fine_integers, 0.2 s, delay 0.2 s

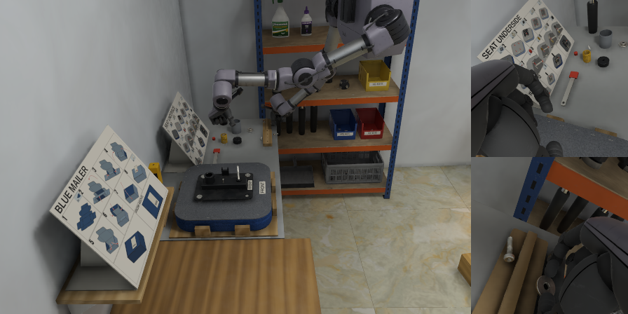R 271 -546 -1, 16 -4 -99, -42 -91 -3, 9, tips 16 28 108, 22 60 109, 5 44 70, -11 40 62, -27 38 56. L 627 22 340, -32 -5 -95, -44 89 10, 20, tips 16 -22 108, 23 -71 110, 5 -43 74, -11 -40 66, -27 -38 60. Base. Camera 868 1574 1143, -14 -84 -52, -98 21 -7
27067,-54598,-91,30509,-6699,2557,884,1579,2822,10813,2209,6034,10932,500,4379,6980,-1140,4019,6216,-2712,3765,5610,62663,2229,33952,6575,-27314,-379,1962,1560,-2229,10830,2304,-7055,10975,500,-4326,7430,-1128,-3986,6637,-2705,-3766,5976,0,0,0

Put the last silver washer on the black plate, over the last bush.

27087,-54598,532,30508,-6701,2555,0,1652,3281,10631,2208,5656,10729,500,4381,6495,-1143,4119,5860,-2715,3866,5266,62661,2225,33954,6575,-27314,-378,1975,1568,-2237,10830,2313,-6983,10933,500,-4326,7461,-1121,-3977,6580,-2712,-3696,5917,-2,-4,-1
